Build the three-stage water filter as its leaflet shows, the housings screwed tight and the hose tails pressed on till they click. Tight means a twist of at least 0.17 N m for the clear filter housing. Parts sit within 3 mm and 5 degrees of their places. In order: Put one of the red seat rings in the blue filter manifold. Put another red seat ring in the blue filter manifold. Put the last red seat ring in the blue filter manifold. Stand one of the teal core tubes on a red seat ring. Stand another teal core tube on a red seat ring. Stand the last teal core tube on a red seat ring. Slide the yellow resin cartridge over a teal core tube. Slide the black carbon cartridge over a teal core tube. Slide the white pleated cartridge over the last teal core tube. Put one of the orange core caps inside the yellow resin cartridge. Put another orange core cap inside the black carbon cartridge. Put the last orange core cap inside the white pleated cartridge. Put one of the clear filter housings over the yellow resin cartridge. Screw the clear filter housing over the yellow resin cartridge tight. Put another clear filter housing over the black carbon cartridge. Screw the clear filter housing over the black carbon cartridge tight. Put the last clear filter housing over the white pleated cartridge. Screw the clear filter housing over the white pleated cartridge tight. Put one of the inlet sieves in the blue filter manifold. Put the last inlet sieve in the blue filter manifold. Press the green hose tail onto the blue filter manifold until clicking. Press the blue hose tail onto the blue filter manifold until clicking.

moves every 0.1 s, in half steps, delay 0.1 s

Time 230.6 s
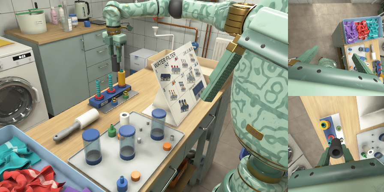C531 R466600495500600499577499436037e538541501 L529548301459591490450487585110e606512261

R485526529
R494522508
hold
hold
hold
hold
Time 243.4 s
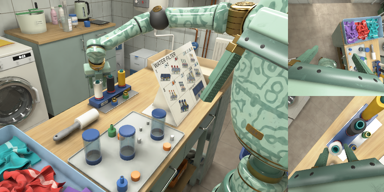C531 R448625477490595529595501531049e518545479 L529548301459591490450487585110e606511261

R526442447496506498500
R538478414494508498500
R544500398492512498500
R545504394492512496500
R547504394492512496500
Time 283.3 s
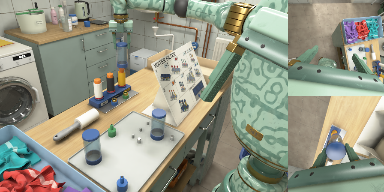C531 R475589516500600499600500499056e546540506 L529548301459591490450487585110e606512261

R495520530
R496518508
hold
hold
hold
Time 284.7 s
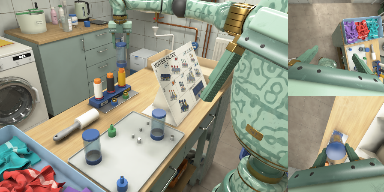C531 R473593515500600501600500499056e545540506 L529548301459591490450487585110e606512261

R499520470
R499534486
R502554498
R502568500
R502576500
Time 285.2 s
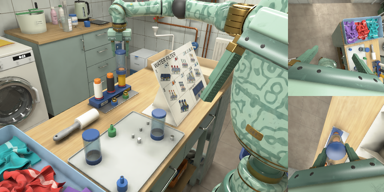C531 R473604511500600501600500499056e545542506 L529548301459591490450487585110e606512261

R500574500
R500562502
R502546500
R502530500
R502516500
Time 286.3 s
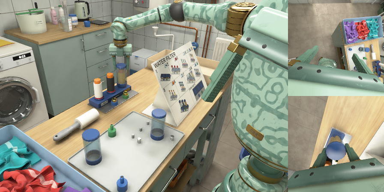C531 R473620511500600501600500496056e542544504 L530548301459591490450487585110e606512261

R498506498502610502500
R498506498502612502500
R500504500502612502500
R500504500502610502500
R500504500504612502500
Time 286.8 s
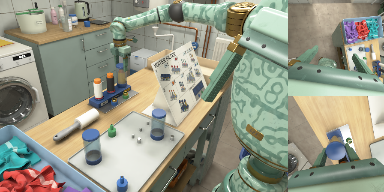C531 R473620511502600499553498415056e541545503 L529548301459591490450487585110e606512261

R500504500504610502500
R500504500504614502500
R500504500506612502500
R502502500506612502500
R502502500506610500500
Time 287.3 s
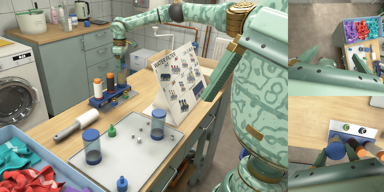C531 R473620511500600497449498414056e542545504 L529548301459591490450487585110e606512261

R502502500504610500500
R502502498504612500500
R502502498504614498500
R502502498502612498500e496496500
R502500498502610498500
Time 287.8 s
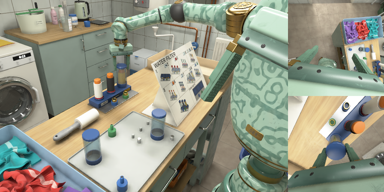C531 R473620511498600498400498496056e543545504 L529547301459591490450487585110e606512261

R502500498502610500500
R502500498502612500500
R500500498502612500500
R500500498502612500500
R500500498502604500500
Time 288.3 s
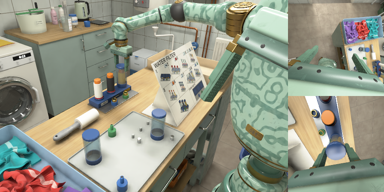C531 R474620511498600499434500575056e543545505 L529548301459591490450487585110e606512261

R500498498502568500500
R500498498502526500500
hold
hold
R500500500502500500512
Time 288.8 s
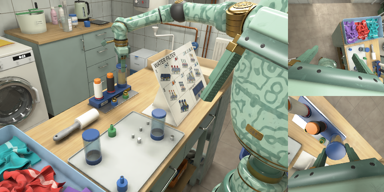C531 R474620511499600499469500595056e543545505 L529548301459591490450487585110e606512261

hold
R500498500
R500498500
R500498500500494500500
R502498500500456500500
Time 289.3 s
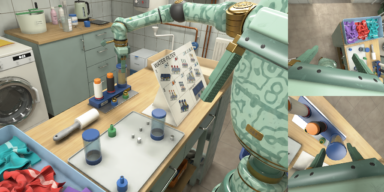C531 R473620511499600500469500595068e543545504 L529548301459591490450487585110e606512261

R502498500500414500500
R502500500500394498500
R500500500500390498500
R500498500498390498500
R500498500498388498500
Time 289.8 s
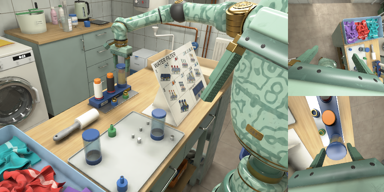C531 R473620511499600499410499544068e543545504 L529548301459591490450487585110e606512261

R502498500500388498500
R502500502500388498500
R500500502500388498500
R500498500498390500500
R500498500498388500500
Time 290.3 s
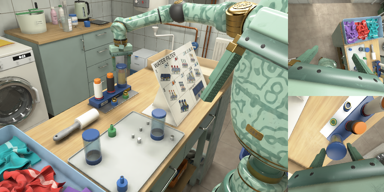C531 R473620511500600499421500439068e543545504 L529548301459591490450487585110e606512261

R502498500500390498500
R500500500500388498500
R500500500498388498500
R500498500498388500500
R502498500498388500500
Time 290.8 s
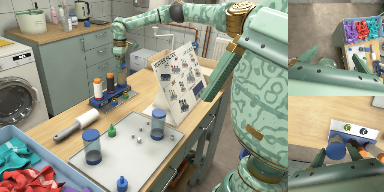C531 R473620511501600500499500400068e542546504 L529548301459591490450487585110e606512261

R502498500500388498500
R500500500500390498500
R500500500498388498500
R500498500498390498500
R502498500498390500500
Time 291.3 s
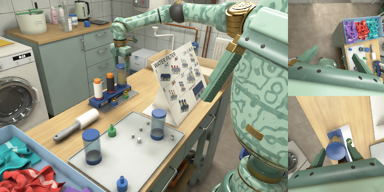C531 R473620511500600500589500455068e543546504 L529548301459591490450487585110e606512261

R502498500498390500500
R500498500498388498500
R500500500498396498500
R500500500500434498500
hold
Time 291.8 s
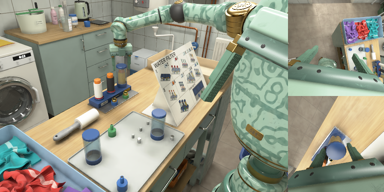C531 R473620511500600500593500537068e543546504 L529548301459591490450487585110e606512261

R502498500500496500500
R502500500500500500483
hold
hold
hold
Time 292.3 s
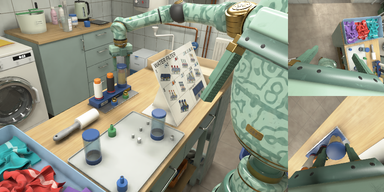C531 R473620511500600500591500542057e543546504 L529548301459591490450487585110e606512261

R502500500500508500500
R502500500500546500493e498494500
R502500500500586502500
R500500500500606502500
R500500500502612502500
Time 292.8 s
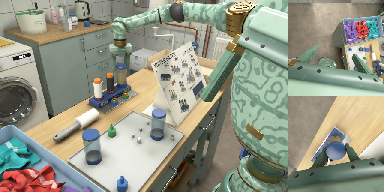C531 R473620511501600500600499493057e542545504 L529548301459591490450487585110e606511261

R500500500502612502500
R500500500502612504500
R502500500504612504500
R502500502504610504500
R500500502504612504500
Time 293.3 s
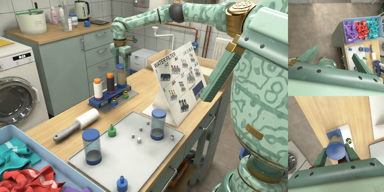C531 R473620511501600498556498417057e542545504 L529548301459591490450487585110e606512261

R500500502506612504500
R500500500506614502500
R502500502506612502500
R502500502506610502504
R502500502506612500500
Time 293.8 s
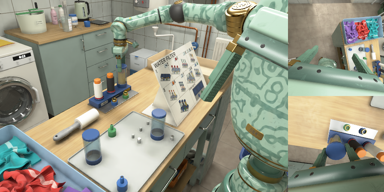C531 R473620511499600498459498409057e543545504 L529548301459591490450487585110e606512261

R502500502506610498500
R502500502504612498500
R502500500504614498500
R502500500504612498500
R502500500504610498500
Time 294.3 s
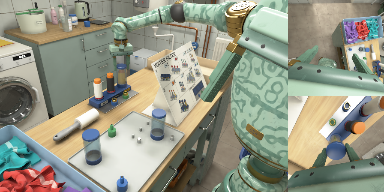C531 R473620511498600499401498486057e543546505 L529548301459591490450487585110e606512261

R502502500502610498500e492498498
R502502500502610498500
R502502500500612500500
R502502500500612500500
R502502500500606500500
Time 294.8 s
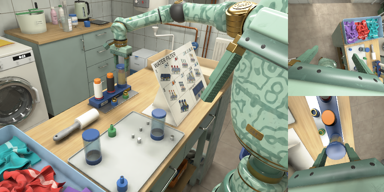C531 R473620511500600500435500576057e543545504 L529548301459591490450487585110e606512261

R502502500502566500500
R500500500502526500500
hold
hold
hold
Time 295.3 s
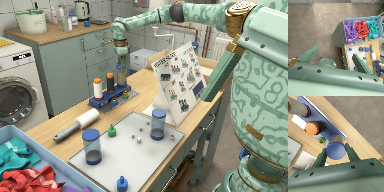C531 R473620511500600500470500595057e542546504 L529548301459591490450487585110e606512261

hold
R502500500500498502511
hold
R500500502502500500500
hold
R500500500500476500500
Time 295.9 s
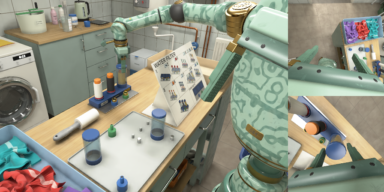C531 R473620511500600500469500595068e543546504 L529548301459591490450487585110e606512261

R500498500500434500500
R502498500500402500500
R502498500498390498500
R500500500498388498500
R500500500500390498500
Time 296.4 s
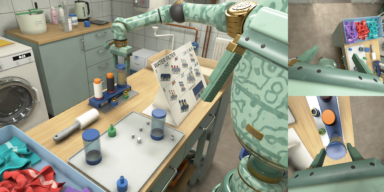C531 R474620511500600500410500544068e543546504 L529548301459591490450487585110e606512261

R500498500500388498500
R500498500498390498500
R500498498498390498500
R500500500498388500500
R502500500498388500500
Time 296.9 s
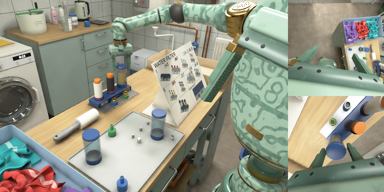C531 R473620511500600500415500447068e543546504 L529548301459591490450487585110e606512261

R502498500500392498500
R500498500500390498500
R500498500498388498500e498494500
R500500500498388498500
R500498500498388500500
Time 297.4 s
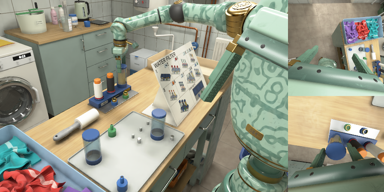C531 R473620511500600500498500400068e542545504 L529548301459591490450487585110e606512261

R502500500498390500500
R502498500498390498500
R500498500500390498500
R500498500500390498500
R500500500498390498500
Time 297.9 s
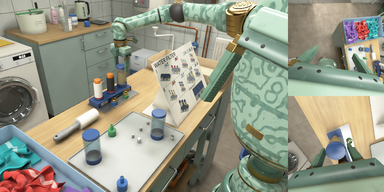C531 R473620511500600500583500444068e542545504 L529548301459591490450487585110e606512261

R502500500498390498500
R500498500498390500500
R500498502498388500500
R502498500500412498500
R502500500500456498500
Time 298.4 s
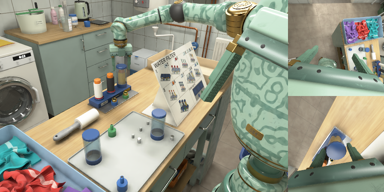C531 R473620511500600500594500534068e543545504 L529548301459591490450487585110e606512261

R500500500500488500500
hold
R502498500500500500483
R502498500
hold
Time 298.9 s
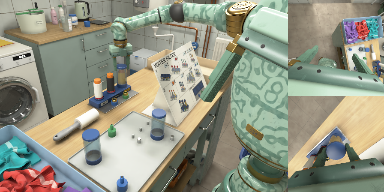C531 R473620511500600500592500540057e543545504 L529548301459591490450487585110e606512261

hold
R500498500500524500493
R500500500500568502500
R500500500502600502500
R500500500502608502500
R500500500502610502500
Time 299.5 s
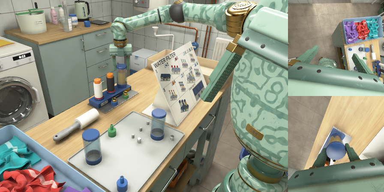C531 R473620511500600500599499490057e542546504 L529548301459591490450487585110e606512261

R500500500502612502500
R500500500504612504500
R500500500504610504500
R500500500504610504500e502494504
R500500500506612502500
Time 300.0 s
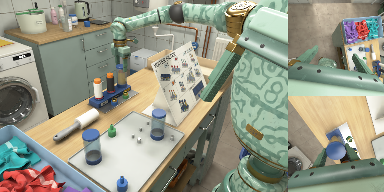C531 R473620511501600498545498411057e542546504 L529548301459591490450487585110e606512261

R500500500506612502500
R502500500506610502500
R502500500506610502500
R502500500506610500500
R502500500506610500500
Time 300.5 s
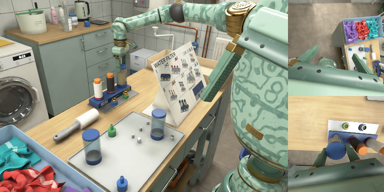C531 R473620511499600498448498414057e543545504 L529548301459591490450487585110e606511261

R502500500506612498500
R502500500504612498500
R502500500502614498500
R502500500502612498500
R502500500502610498500
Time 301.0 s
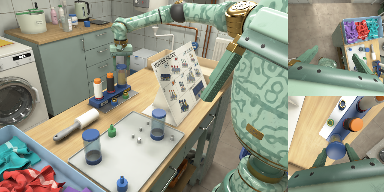C531 R473620511499600499400499509057e543546504 L529548301459591490450487585110e606511261

R502500500502610498500
R502500500502612500500
R500500500502614500500
R500500500502610502500e496496500
R500500500502588502500
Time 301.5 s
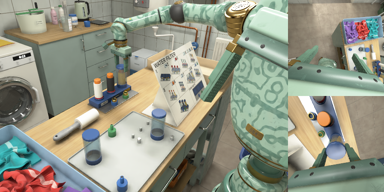C531 R473620511500600500445500584057e542546504 L529548301459591490450487585110e606511261

R500500500502544502500
hold
hold
R500500500502500502511
hold
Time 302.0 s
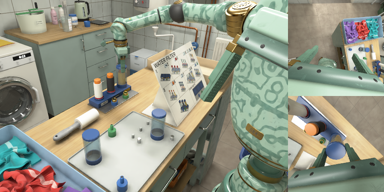C531 R473620511500600499472501596057e542545504 L529548301459591490450487585110e606511261

hold
hold
R500500500500492500500
R500500500500454500500
R500498500500414498500
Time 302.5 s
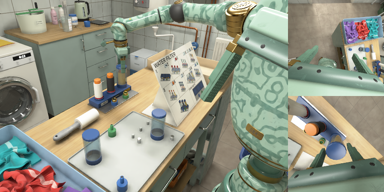C531 R473621511500600500467500594068e543546504 L529548301459591490450487585110e606511261

R502498500500392498500
R502498500498388498500
R500500500498386498500
R500500500498386498500
R500498500500388500500
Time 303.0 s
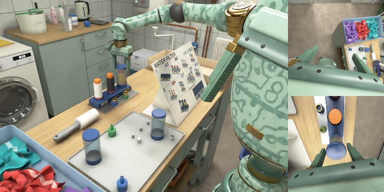C531 R473621511500600500403500525068e542546504 L529548301459591490450487585110e606511261

R502498500500388500500
R502498500498388498500
R500500500498388498500
R500500500498386498500
R500498500500386500500
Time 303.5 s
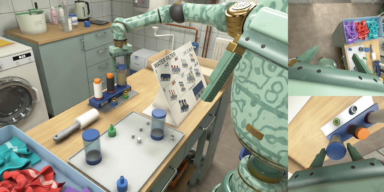C531 R473620511500600500427500431068e542546504 L529548301459591490450487585110e606511261

R500498500500386500500
R502498502498388498500
R502500500498386498500
R500500500498386498500
R500498500500386498500
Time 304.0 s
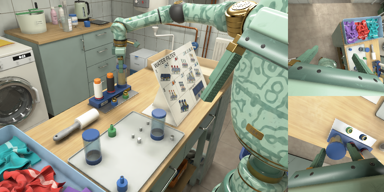C531 R473620511500600500521500402068e543546504 L529548301459591490450487585110e606511261

R500498500500388498500
R502498500498386498500
R502500500498388498500
R500498500498388498500
R500498500498388498500
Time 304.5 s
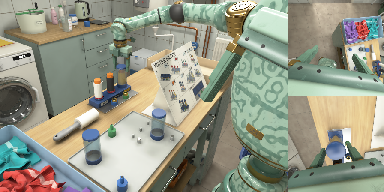C531 R473620511500600500597500477068e543546504 L529548301459591490450487585110e606511261

R500498500498388500500
R500500500498394500500
R502500500500430498500
hold
R500498500500496500500
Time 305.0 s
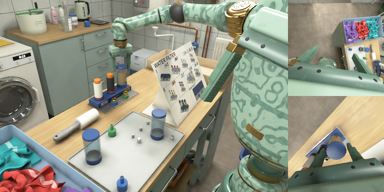C531 R473620511500600500589500546068e543546504 L529548301459591490450487585110e606511261

R500498500500500500483
hold
hold
hold
R500500500500508500500
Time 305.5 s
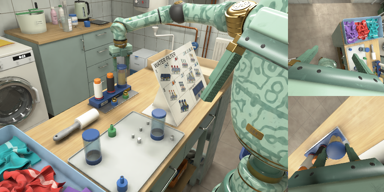C531 R473620511500600500589500546056e543546504 L529548301459591490450487585110e606511261

R500500500500546502493
R500500500500586502504e498492502
R500500500502608502500
R500500500502612502500
R500500500502612504500
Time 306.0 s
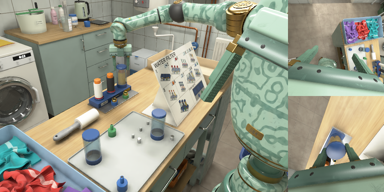C531 R473620511501600500599499487056e542545504 L529548301459591490450487585110e606512261

R500500500502612504500
R500500500504612504500
R500500500504614504500
R500500500504612504500
R500500500506612504500
